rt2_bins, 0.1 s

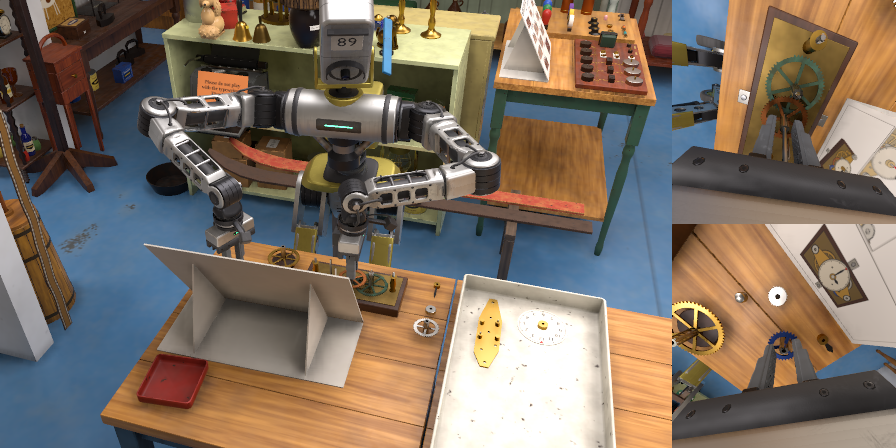R 427 -199 45, 0 0 -100, 85 -53 0, 24. L 424 92 68, 0 0 -100, 100 -1 0, 23. Base. Camera 1556 278 1049, -79 -16 -59, -19 98 0

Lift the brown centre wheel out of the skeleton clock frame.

0 128 128 128 128 128 128 200 128 128 128 128 128 128 254 128 128 128
